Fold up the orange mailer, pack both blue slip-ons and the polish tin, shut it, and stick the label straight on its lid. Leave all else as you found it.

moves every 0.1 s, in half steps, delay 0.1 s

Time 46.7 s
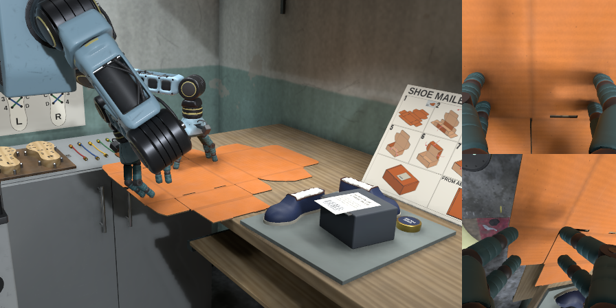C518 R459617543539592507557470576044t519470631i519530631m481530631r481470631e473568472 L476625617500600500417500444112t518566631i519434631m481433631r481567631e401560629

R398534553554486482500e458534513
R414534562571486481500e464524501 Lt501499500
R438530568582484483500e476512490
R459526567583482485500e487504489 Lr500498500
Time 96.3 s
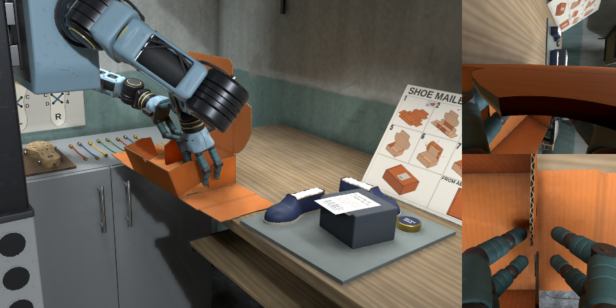C518 R489617562521596516560500420023t518481631i519520631m481520631r481480631e499551482 L469598615576534445522406473056t519536631i519464631m481464631r481536631e356554652

Rt500505500i500495500m500495500r500505500
Rt500505500i500495500m500495500r500505500
Rt500505500i500495500m500495500r500505500
Rt500500499i500495500m500495500r500505500 Lm500481498
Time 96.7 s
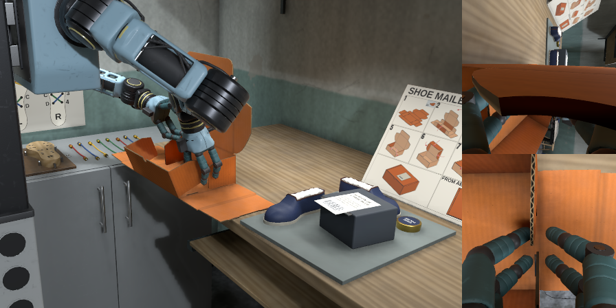C518 R489617562521596516560500420013t518486631i519514631m481514631r481486631e499551482 L469598615576534445522406473056t519536631i519464631m481464631r481536631e356554652

Rt500499500i500495500m500495500r500505500
R502502501i500495500m500495500r500505500
Ri500495500m500495500r500505500
Ri500495500m500495500r500505500
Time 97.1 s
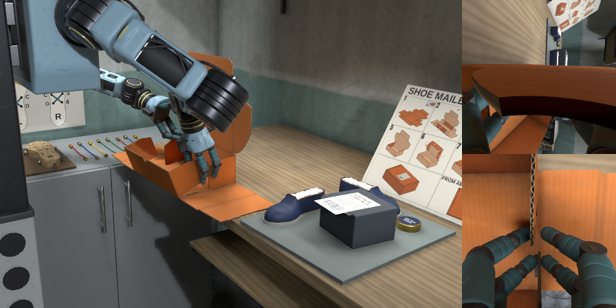C518 R489617562521596516560500420009t518485631i519509631m481509631r481491631e499551482 L469598615576533445522406473056t519536631i519464631m481464631r481536631e356554652

Rt500503499i500498499m500497499r500503499
Rt500506498i500494497m500492496r500507496 Lm500481499
Rt500509496i500490494m500487493r500512493
Rm500487493r500513494
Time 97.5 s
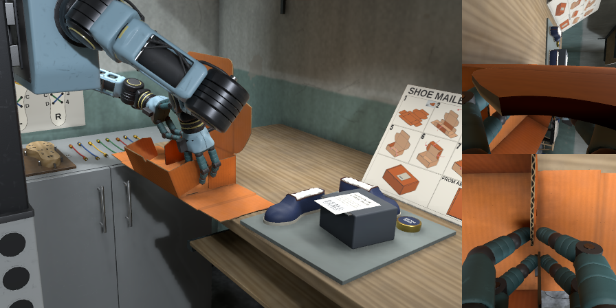C518 R489617562521596516560500420001t518487631i519504630m481507631r481492631e499551482 L469598615576533445522406473056t519536631i519464631m481464631r481536631e356554652

Rr500513494
Li500479497
Ri500494497
hold
Lm500481498
hold
hold
Li500478498
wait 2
R501504503496500499500
R503510505493500496500e493518515
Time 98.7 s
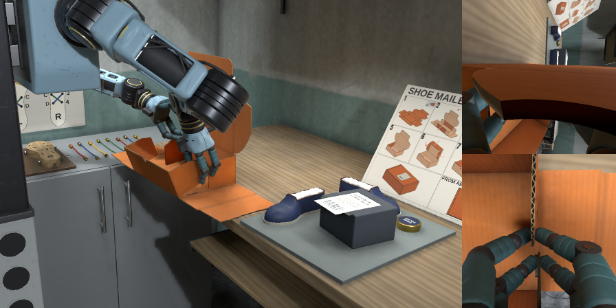C518 R489617562521596516560500420000t518487630i519502629m481507631r481493631e499552482 L469598615576533445522406473055t519536631i519465631m481464631r481536631e356554652

R504518508488500492500e489528526 Li500477498
R506524508483500488500e486536535
R508530509478500484500e481544544 Lm500482498
R505532510476500483500t500505499i500492496r500512494e477546549
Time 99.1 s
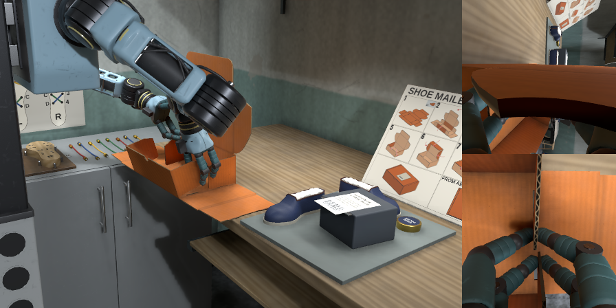C518 R489619563526596510560492420000t518489629i519503629m481507631r481493631e498555485 L469598615576533445521406473056t519536631i519464631m481464631r481536631e356554652

R503532509476502483500e479542550
R502530507478500484500
R500528506480500485500 Lm500482498
R501524504483500488500
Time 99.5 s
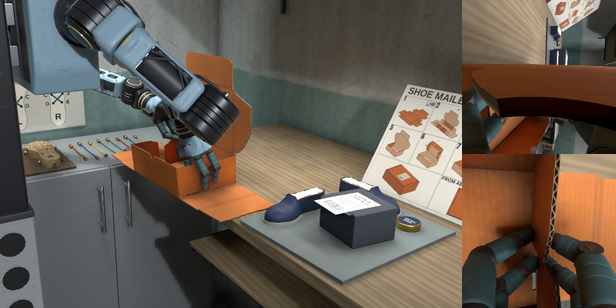C518 R490623564534594498558477422000t518490629i519505629m481508631r481494630e495561492 L469598615576533445521406473056t519536631i519464631m481464631r481536631e356554652

R499520504488500492500 Li500477498
Rt500502500i500489495r500509496
hold
Rt500503499i500489495r500509496
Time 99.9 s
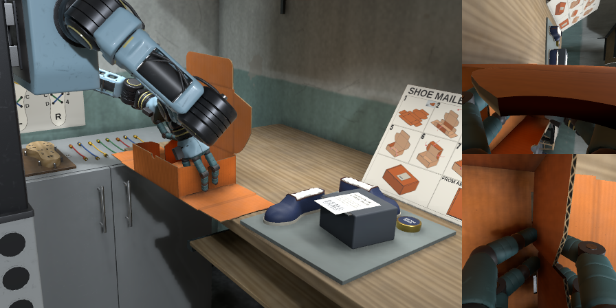C518 R490624564539592493556470423000t519491629i519506630m481509631r481495629e493563497 L469598615576533445521406473056t519536631i519464631m481464631r481536631e356554652

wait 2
L501516498
L501510498i500478499
L498500499m500483498
L495488503
L482476517
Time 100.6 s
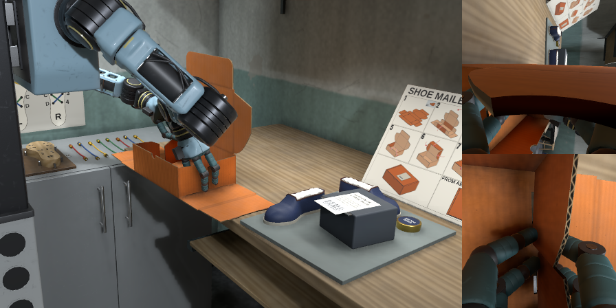C518 R490624564539592493557470423000t519492629i519507630m481509631r481495628e493563497 L469598615576533445521406473059t519536631i519461632m481461631r481536631e356554652

R501514498498500499500 L463470536i500485497m500490499
L442470559i500492498m500499500e451444509
L422476575i500498499m500511502e439432507
L418486574499502502500i500512501m500514502e444436502
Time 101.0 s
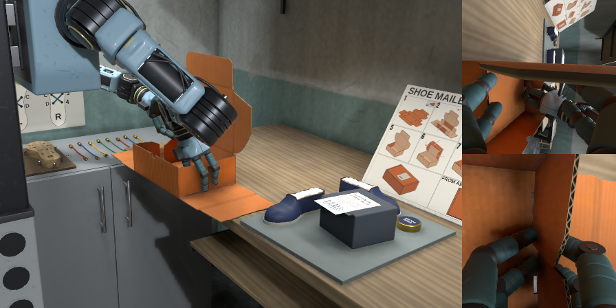C518 R490624564538592492557470423000t519492629i519507630m481509631r481495628e493563497 L464594619576533444521406474074t519536631i519446630m481449630r481536631e351549653

L423500560501506504500i500517501m500512501e454452497
L430512544504510508500i500515501e468466495
L433520535505512510500i500509500m500504500e473474493
L428528531506510513500i500505500e470466494
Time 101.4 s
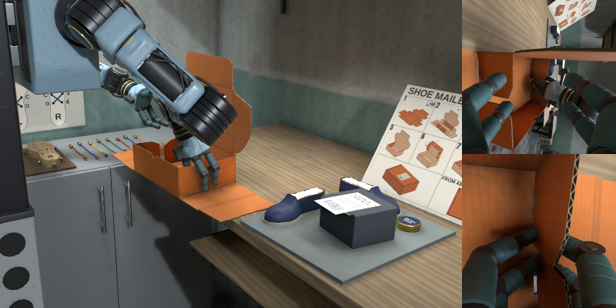C518 R490624564538592492557470423000t519492629i519507630m481509631r481495628e493563497 L452592629575534443523406474061t519536631i519459631m481462631r481536631e343540653

L419532528508506515500e470460494
L413534526509502518500e468446495
L413532519511498518500e462452487
L414532517512496521500e449474468
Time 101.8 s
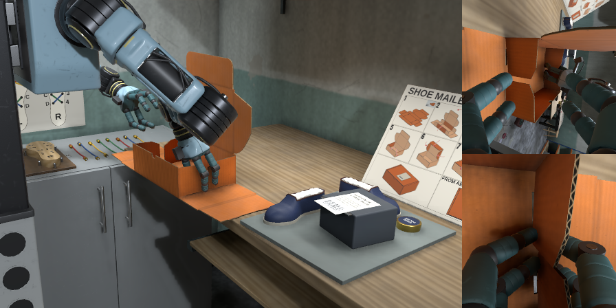C518 R490624564538592492557470423000t519492629i519507630m481509631r481495628e493563497 L439597634570542442529409469056t519536631i519464631m481464631r481536631e338533652

L410536516515490524500e432496444
L404540521518486529500e422512423
L402550522518480534500e424522411
L411562521518478534500e438536409
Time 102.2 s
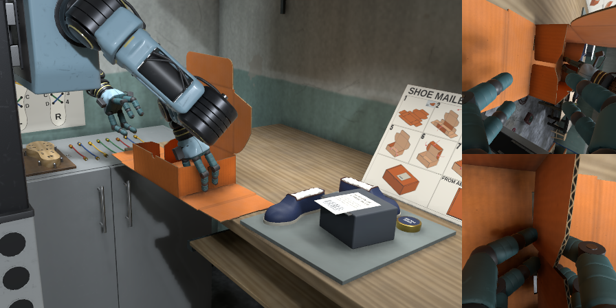C518 R490624564538592492557470423000t519492629i519507630m481509631r481495628e493563497 L428602636567552446538414465056t519536631i519464631m481464631r481536631e329531645

L438580515513482525500e467554430
L468592506e493574447
L492596497e513578468
L506586489e521566482
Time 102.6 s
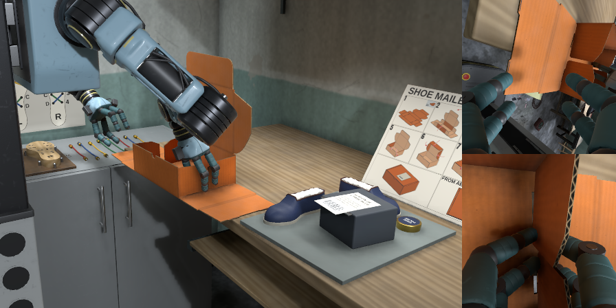C518 R490624564538592492557470423000t519492629i519507630m481509631r481495628e493563497 L414614640563566459555425464056t519536631i519464631m481464631r481536631e321539633

L516564478
L523540468
L530520460502500501500
L533508458
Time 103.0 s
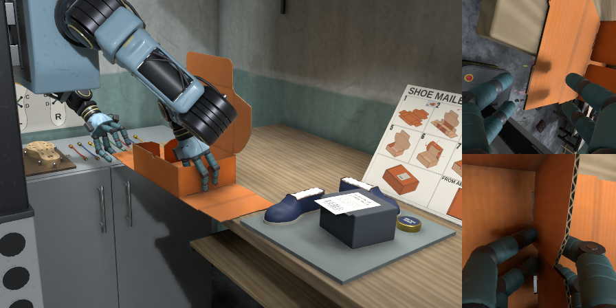C518 R490624564538592492557470423000t519492629i519507630m481509631r481495628e493562497 L416626637562567459556425464056t519536631i519464631m481464631r481536631e324548631

L525502468
hold
hold
hold
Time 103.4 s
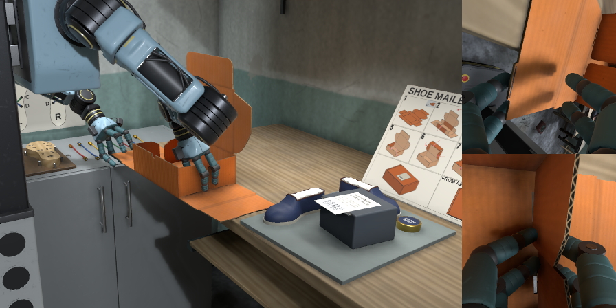C518 R490624564538592492557470423000t519492629i519507630m481509631r481495628e493562497 L420627632562567459556426463056t519536631i519464631m481464631r481536631e326549631

hold
L507500492
L511494485
L511474485497504497500
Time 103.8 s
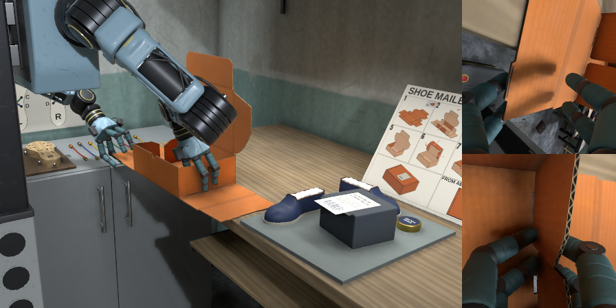C518 R490624564538592492557470423000t519492629i519507630m481509631r481495628e493562497 L420627631562567459556426463056t519536631i519464631m481464631r481536631e326549631

L506454494494508492500
L507444504493510489500
L516444514491508489500
L532452523491508489500
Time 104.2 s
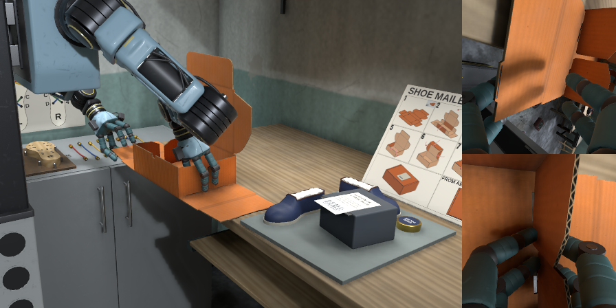C518 R490624564538592492557470423000t519492629i519507630m481509631r481495628e493562497 L421620630563563456552423463056t519536631i519464631m481464631r481536631e325547632

L544458532491506489500
L550458534491506489500
L549454529490508486500
L541442516487510483500
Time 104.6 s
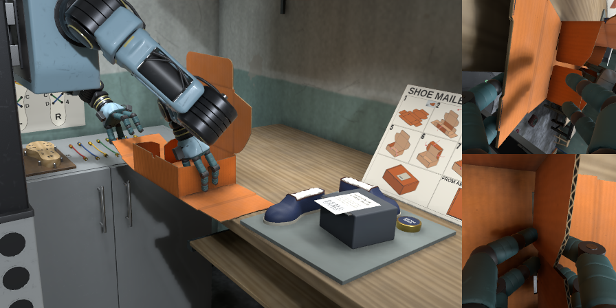C518 R490624564538592492557470423000t519492629i519507630m481509631r481495628e493562497 L428613635565557450546418465056t519536631i519464631m481463631r481536631e328549634

L534430501482512477500
L527420484475514473500m500502499
L526418473473514468500
L529422463468516464500
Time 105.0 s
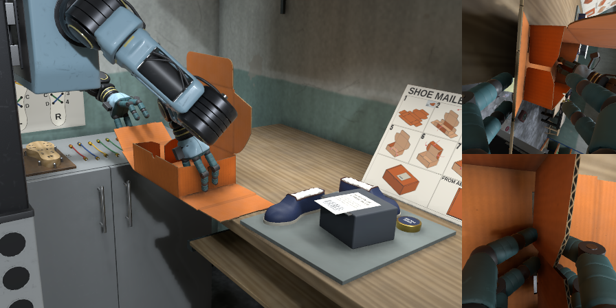C518 R490624564538592492557470423000t519492629i519507630m481509631r481495628e493562497 L433602635567544441533410471056t519536631i519464631m481462631r481536631e331552636

L532428454466516463500m500504500
L538438450462518462500
L542450444462518464500m500505500
L543464443460518463500
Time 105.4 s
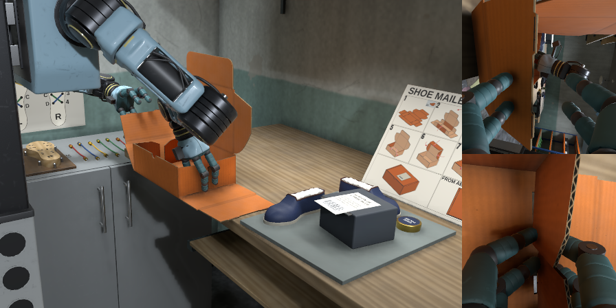C518 R490624564538592492557470423000t519492629i519507630m481509631r481495628e493562497 L438590628568518429512402487056t519536631i519464631m481463631r481536631e335559633

L545476441459516465500
L542488444460514468500
L539500452465512473500
L531522470477508482500
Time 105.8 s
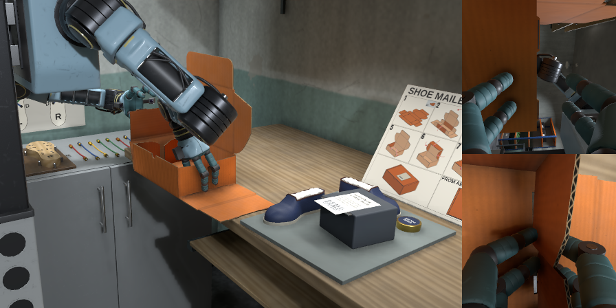C518 R490624564538592492557470423000t519492629i519507630m481509631r481495628e493562497 L443586620563492422495400506056t519536631i519464631m481465631r481536631e344569629

L525542489
L522558503498502499500i500499500m500499500
L520564509506500506500m500498500
L521566507516500514500i500496500m500497500
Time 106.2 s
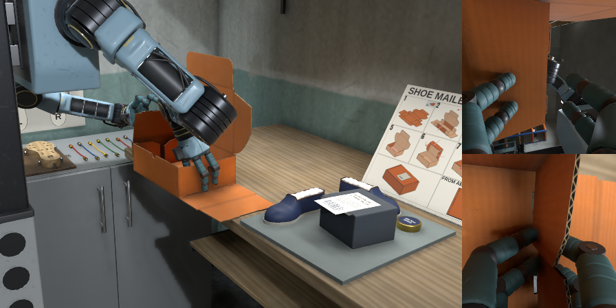C518 R490624564538592492557470424000t519492629i519506630m481509631r481495628e493562497 L448592618558480421488402516053t519536631i519467631m481467631r481536631e353575626

L518560502525500519500m500496501
L514544496522500516500i500493501m500493501
L510526495i500492501m500492501
hold
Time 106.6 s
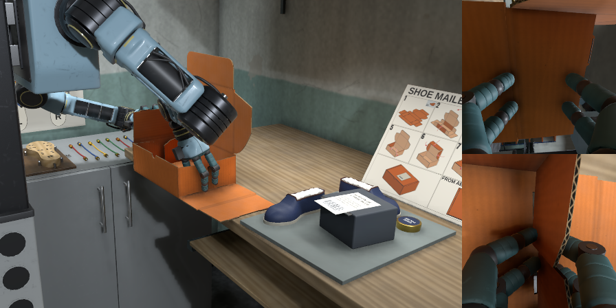C518 R490624564538592492557470424000t519492629i519507630m481509631r481495628e493562497 L450600618559492420496400506055t519536631i519465631m481466631r481536631e356575628

hold
hold
hold
L507510498515500507500i500498500
L511516498527500513500
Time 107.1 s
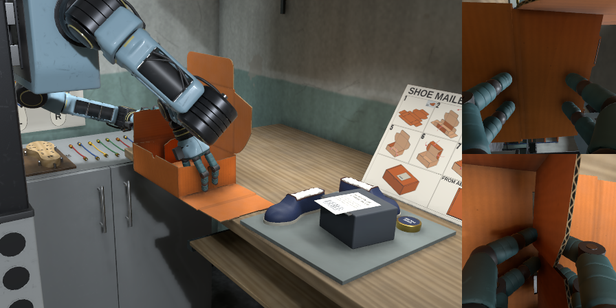C518 R490624564538592492557470424000t519492629i519506630m481509631r481495628e493562497 L450601618560494420497400505057t519536631i519463631m481463631r481536631e356575628

L515512494540500520500i500499500e478474533
L514502490547498522500i500502500m500500501
L513494485553498524500m500502500
L512490483555496525500
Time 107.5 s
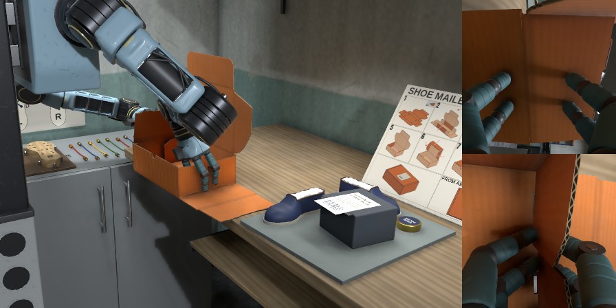C518 R490624564538592492557470424000t519492629i519507630m481509631r481495628e493563497 L452604618559513420505401487058t519536631i519462631m481461631r481536631e354572632

L513492481557496525500
L513496481556494523500
L513498481552494522500m500501500
L513502481550492521500
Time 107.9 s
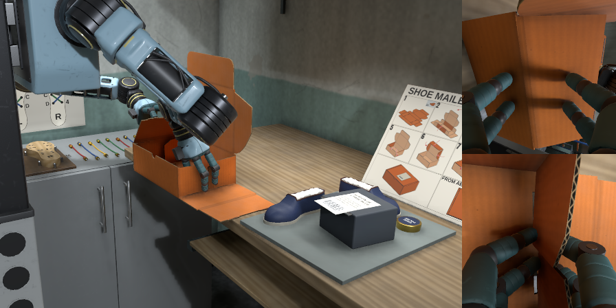C518 R490624564538592492557470424000t519492629i519507630m481509631r481495628e493563497 L454603615556545430519411458057t519536631i519463631m481463631r481536631e349564639

L511504480547492522500
L510508482547492522500
L510508484545492522500
L509512486545490522500
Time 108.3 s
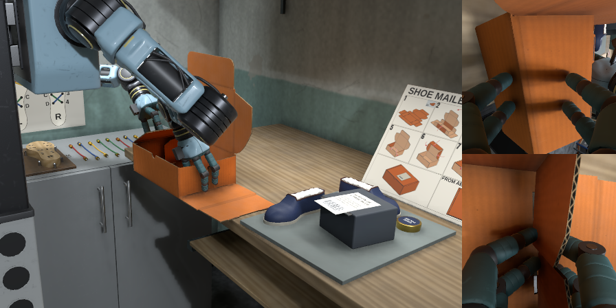C518 R490624564538592492557470424000t519492629i519507630m481509631r481495628e493563497 L455604613552567447531428438057t519536631i519464631m481464631r481536631e351560645

L508514488544490521500
L508516490539490522500
L509518492534492518500
L506518494527492515500
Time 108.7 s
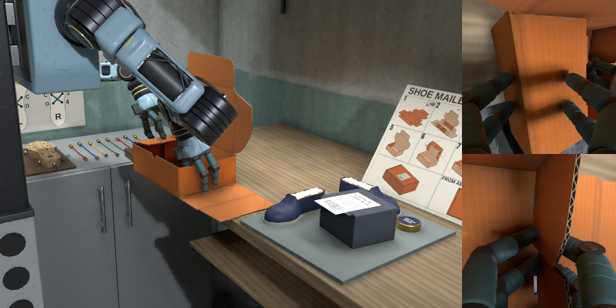C518 R490624564538592492557470424000t519492629i519507630m481509631r481495628e493563497 L456606612546581465540445426057t519536631i519464631m481464631r481536631e356563645

L505516497518494510500
L503510499
hold
L503504499503500503500
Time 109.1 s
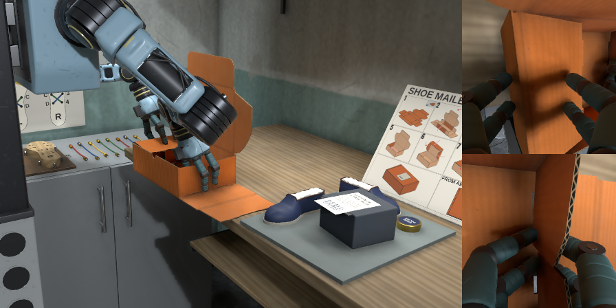C518 R490624564538592493557470423000t519492629i519507630m481509631r481495628e493563497 L456609611542588478547459422057t519536631i519464631m481464631r481536631e361566644

Lr500499501
hold
hold
L501516498508498507500t500495500i500505500m500505500
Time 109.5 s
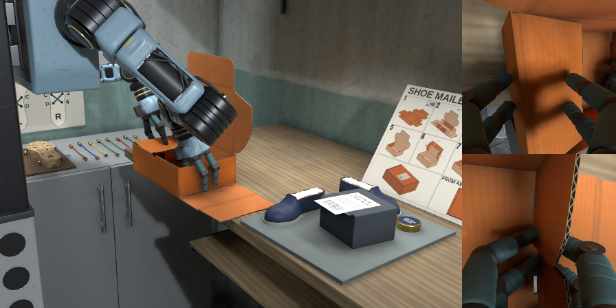C518 R490624564538592492557470423000t519492629i519507630m481509631r481495628e493563497 L457608611541589479547460421057t519536631i519464631m481464631r481536631e361566643

L501526496517496512500r500500499
L501530496523494514500t500495500i500505500m500505500r500500499
L501528498524494517500t500495500i500505500m500505500
L500524500522494516500t500495500i500501500m500500499r500500501
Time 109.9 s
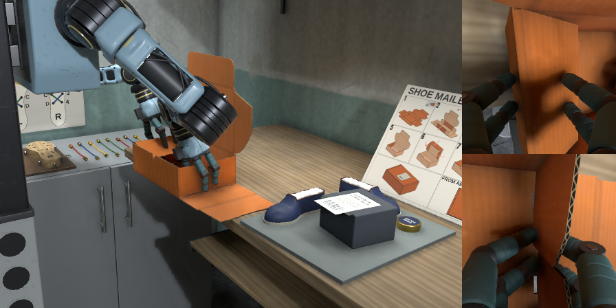C518 R490624564538592492557470424000t519492629i519507630m481509631r481495628e493563497 L456611611538592486550467420048t519531631i519467631m481468631r481536631e364568642

L499522502520494515500t500495500i500499500m500499500
L497520501519496513500t500499500i500501500m500501500r500498501
L497518501517496512500t500496499i500510498m500510498r500489499
L497516501513496511500
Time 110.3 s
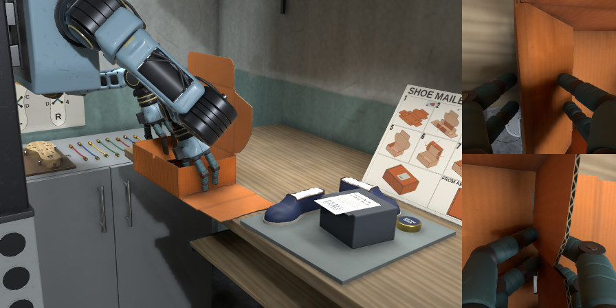C518 R490624564538592493557470423000t519492629i519507630m481509631r481495628e493563497 L456614612531595497554480418042t519527631i519469631m481468631r481537631e368570640

L497514501513496511500t500495499i500509498m500510498r500490499
L497510503511496510500t500495499i500507499m500507499r500492499
L497508501511496510500t500495499i500507499m500507499r500492499
L497506501509498510500t500493499i500509498m500509499r500491498
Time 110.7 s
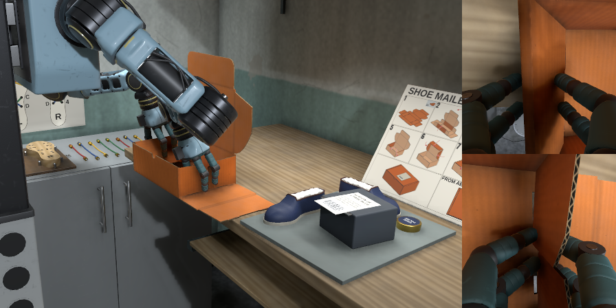C518 R490624564538592492557470423000t519492629i519507630m481509631r481495628e493563497 L456616612527596505557489418031t519523630i519477630m481477630r481529631e372572639

L497504501510498508500t500492499i500509498m500509498r500490498
L497502501510498508500t500492499i500510498m500510498r500490498
L497500501510496508500t500491498i500512497m500512497r500490498
L497500501t500491497i500514496m500513496r500490497
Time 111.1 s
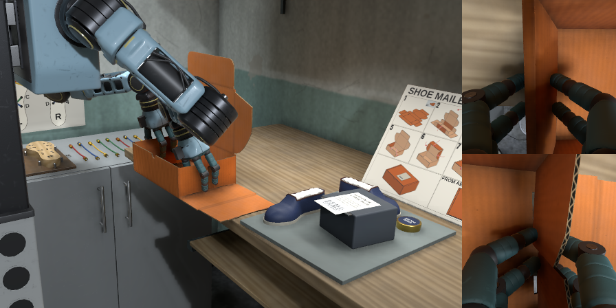C518 R490624564538592492557470424000t519492629i519507630m481509631r481495628e493563497 L455616613522597511558496419020t519518630i519481629m481482629r481522629e374573638

L497500501t500491497i500514495m500514495r500491497
L497500501501500503500t500492497i500514495m500514495r500492497
L497498501t500493498i500513495m500513495
L498498499t500493498i500513495m500513495r500495499
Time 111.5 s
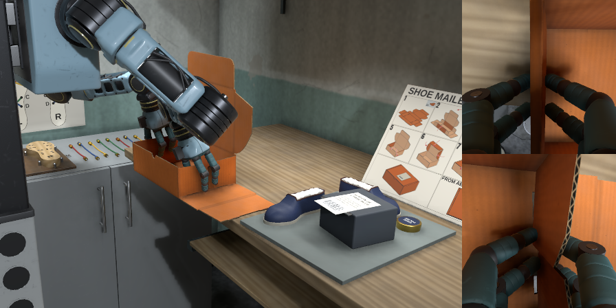C518 R490624564538592492557470424000t519492629i519507630m481509631r481495628e493563497 L454617614520597515559500420008t519512628i519488628m481488628r481513627e375573637

L498498499t500491497i500515494m500515494r500493498
L498498499t500489496i500515494m500515494r500491498
Li500516493m500516493r500490497
Lt500487495i500517492m500516492r500489496
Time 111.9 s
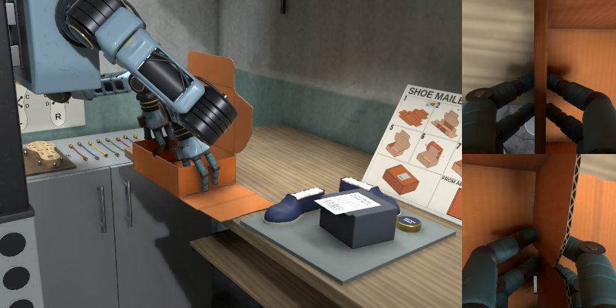C518 R490624564538592493557470424000t519492629i519507630m481509631r481495628e493563497 L454617615519597515559500419004t519511629i519491628m481491628r481512628e375573638

Lt500487494i500518491m500518491r500488495
L500498500t500486493i500519490m500519490r500487494
Lt500485493i500520489m500520489r500486493
Lt500485492i500521488m500520488r500484492
Lt500484491i500522487m500521487
Lt500483491i500523486m500522486r500482491
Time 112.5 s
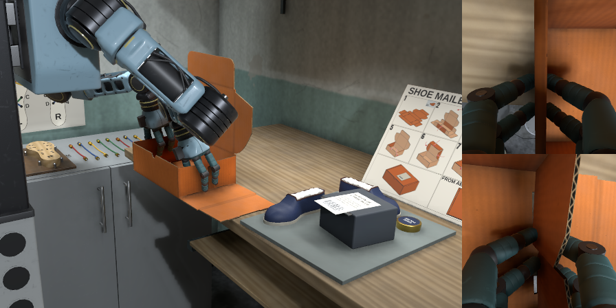C518 R490624564538592493557470423000t519492629i519507630m481509631r481495628e493563497 L454616615519597514559500419003t519511629i519491629m481491628r481511628e375573638

Li500524485m500523485r500481490
Lt500482491m500524485
Lt500481490i500525484m500525484r500479489
Lt500480489i500526483m500526483r500478488
Li500527482m500527482r500478487
L498496499t500479488i500528481m500528481r500477486
Li500529480m500529480r500476485
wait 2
R499506504 L496498505
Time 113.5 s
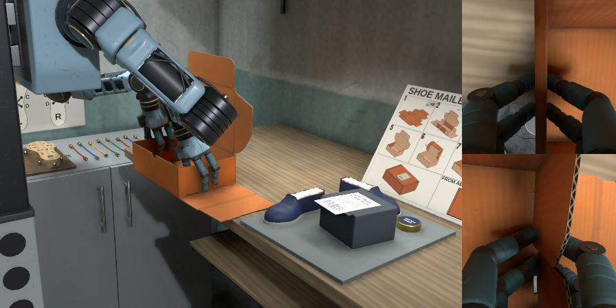C518 R490624564538592493557470423000t519492629i519507630m481509631r481495628e493563497 L454616615519597514559500419003t519510629i519491628m481492628r481511628e374573638

R495500509500500500500 L494498511500502500500
R485500518500502500500 L487498521
R476500528 L480498529
R465502535500504500500 L473498537500504500500t500481489i500526483m500526483r500479488e468474527
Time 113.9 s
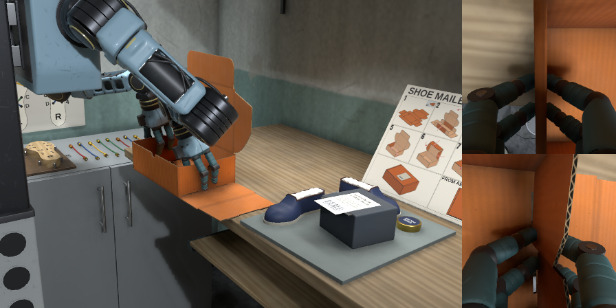C518 R489623566538592493557471423000t519491629i519506630m481509631r481494629e493563498 L453616617519597514558500419003t519510629i519491628m481492628r481511628e373572639

R459502539500504500500 L468498544t500486493i500519489m500518489r500486493
R459502539500506500500 L470498545500504500500
R464502537 L471500541500504500500t500484492i500521487m500521488r500484492
R471502528 L478500533t500482491i500525485m500524485r500480490
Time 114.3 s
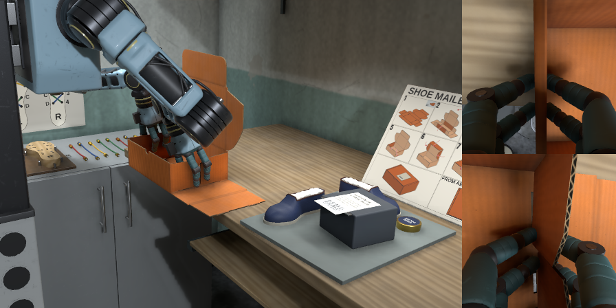C518 R484623572537592492555471422000t519491629i519506630m481509631r481494629e490565505 L449616623520597514557500418003t519510629i519491628m481491628r481511628e368568643

R478502520499502497500 L484500522t500480489i500528482m500527482r500477487
L492498512t500479487i500530479m500529480r500475485
L494498504t500479488i500529480
Lr500476486
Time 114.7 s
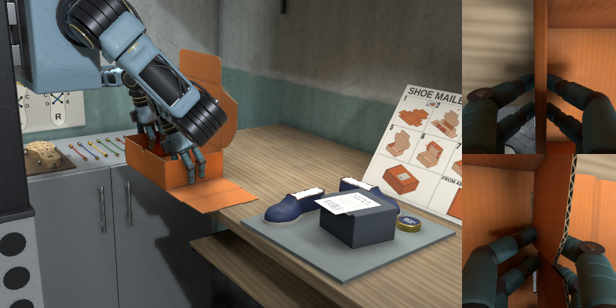C518 R480623576538592492554470421000t519491629i519506630m481509631r481494629e488567510 L446616627520597514556500417003t519510628i519491628m481492628r481511627e364565645

R498502499500500500500
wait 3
R499502497i500490495m500487494r500511495
hold
hold
R501500498t500502499i500495498m500494497r500506498 L499504496504500501500t500484492i500523486m500523486r500483491
R502498501500500500500t500499500i500499500m500499500r500499500 L499510496507500504500t500488495i500518490m500518490r500488495
R503496499504500501500t500498500i500502500m500502500r500498500 L499516496511500506500t500491496i500515492m500514493r500492497
